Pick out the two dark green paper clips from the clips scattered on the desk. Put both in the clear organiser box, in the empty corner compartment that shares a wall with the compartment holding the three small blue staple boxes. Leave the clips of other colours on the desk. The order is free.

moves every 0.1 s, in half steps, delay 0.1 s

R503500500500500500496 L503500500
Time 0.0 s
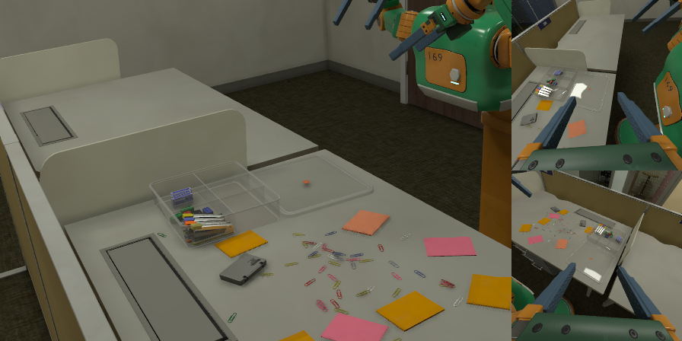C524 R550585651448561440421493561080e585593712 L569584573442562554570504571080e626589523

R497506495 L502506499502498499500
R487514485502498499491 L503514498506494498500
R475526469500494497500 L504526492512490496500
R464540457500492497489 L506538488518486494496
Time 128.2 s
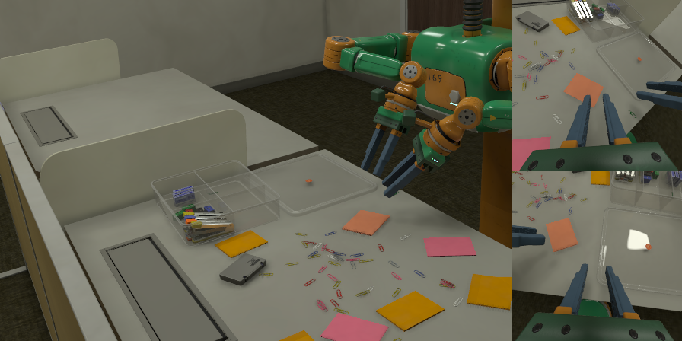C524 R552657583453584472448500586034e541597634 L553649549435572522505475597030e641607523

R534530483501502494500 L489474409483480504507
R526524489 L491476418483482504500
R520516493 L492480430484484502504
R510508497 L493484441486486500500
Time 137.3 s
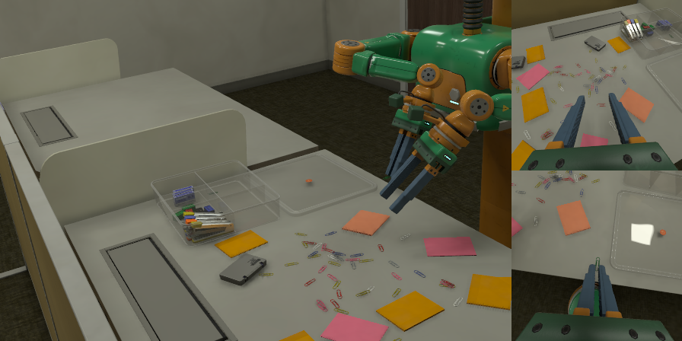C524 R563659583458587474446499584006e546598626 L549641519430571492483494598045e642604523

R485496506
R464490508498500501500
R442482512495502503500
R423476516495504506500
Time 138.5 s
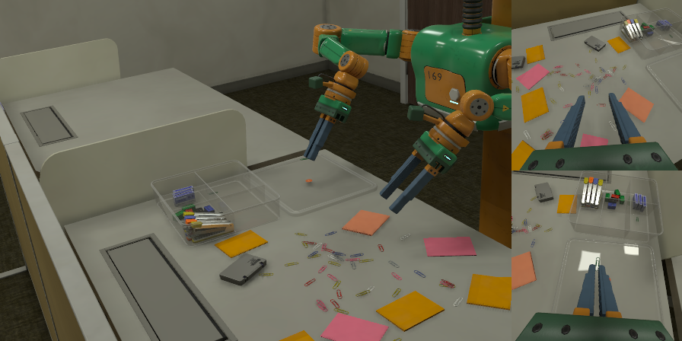C524 R514649596449581471451500587006e536594662 L549641519430571493483494598045e642604523

R399490545496504508500
R400490542495504511500e508502531
R398492529495506511500
R393492512496506508500
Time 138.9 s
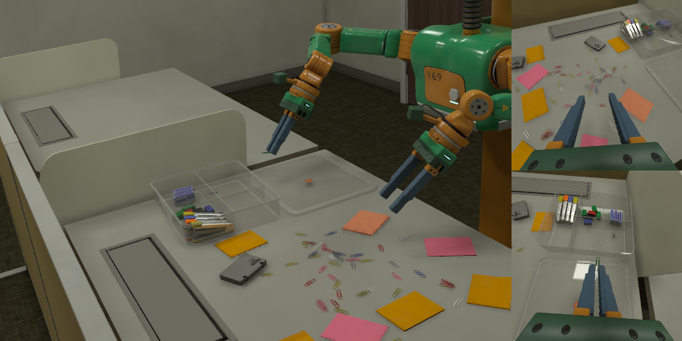C524 R491647606444577470454501589006e538596673 L549641519430571492483494598045e642604523

R394496492497504507500
R399500476496504508500
R415514470
R433530472497502507500
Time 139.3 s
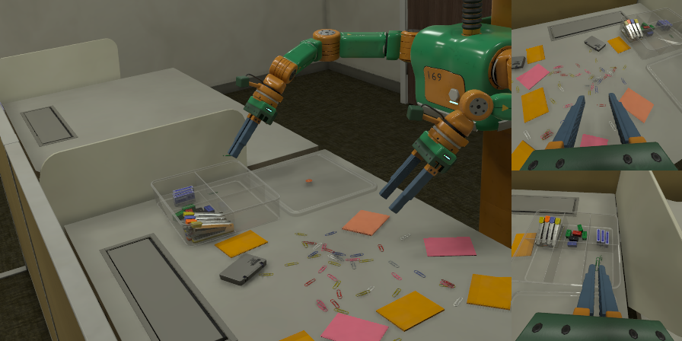C524 R467648603441575471457501590006e536599659 L549641519430571492483494598045e642604523

R461548483
R485558493
R496558498
R500550500
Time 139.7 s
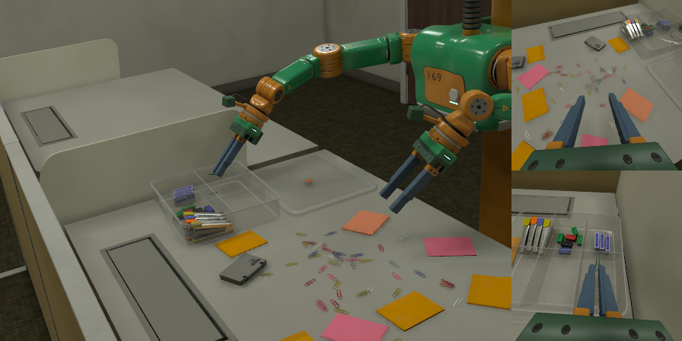C524 R461658600439573471457500590006e536605652 L549641519430571492483494598045e642604523

R502536499
R502526499500502500510
R503514500500502500509
hold
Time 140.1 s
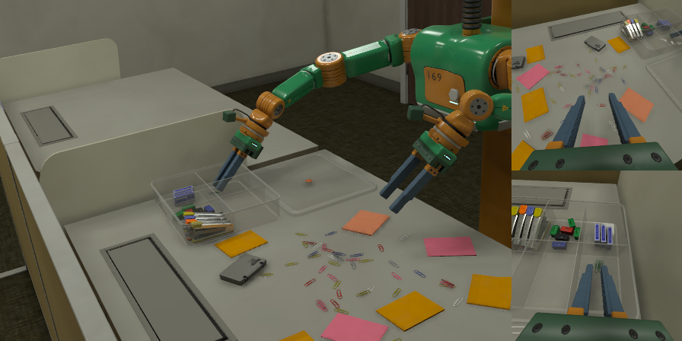C524 R460666600438573471458500591015e537610647 L549641519430571492483494598045e642604523

hold
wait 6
R507498503
hold
hold
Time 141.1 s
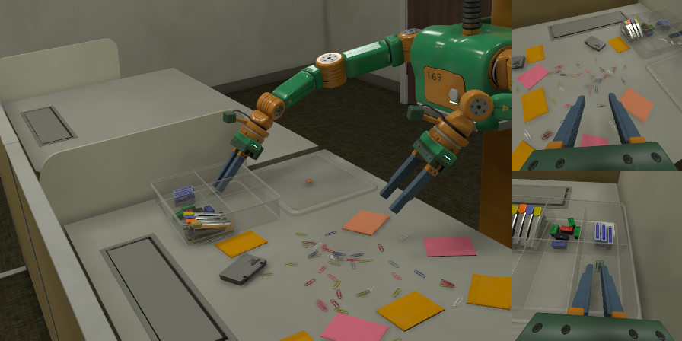C524 R461666600438573471458500591015e537610648 L549641519430571492483494598045e642604523

hold
R505484504
R508464504
R512444506
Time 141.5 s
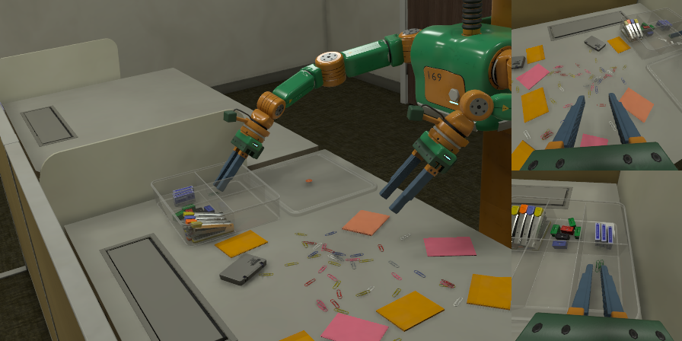C524 R461663600438573471458500591015e536608650 L549641519430571492483494598045e642604523

R517426507499498498503
R527414510499496498500
R540414515500494500509
R565436522500488500500e506458567
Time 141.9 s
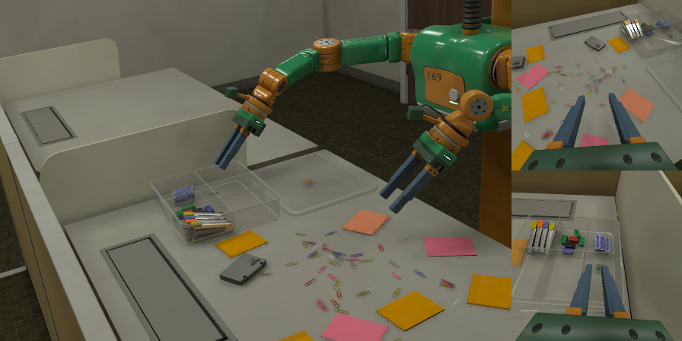C524 R464649601439573470457501590018e536601657 L549641519430571492483494598045e642604523

R586460527500484500509
R592478530502482499500
R591488528503482498507
R582492525502484496500
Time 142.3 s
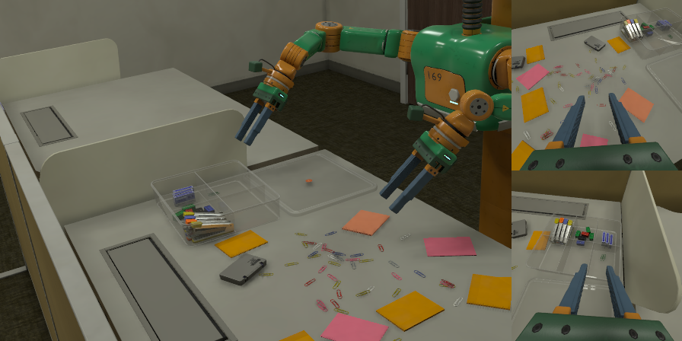C524 R480639606442573464448500585036e539594674 L549641519430571493483494598045e642604523

R572494522500484497505
R563496519500486497500
R552496514500490497500
R540498511500492497500
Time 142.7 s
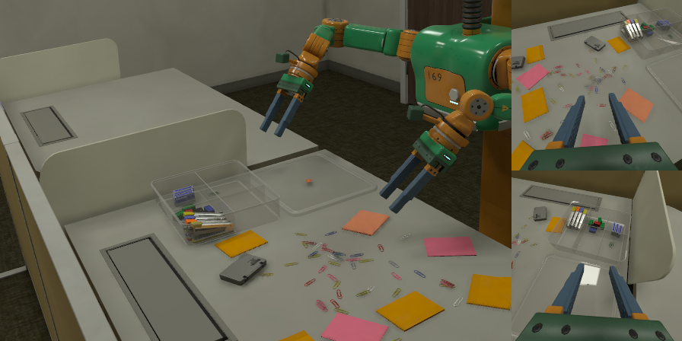C524 R496637611446573458439500579048e544595685 L549641519430571493483494598045e642604523

R527498507
R513500505502498499500
R506500501502498499503
R503500500
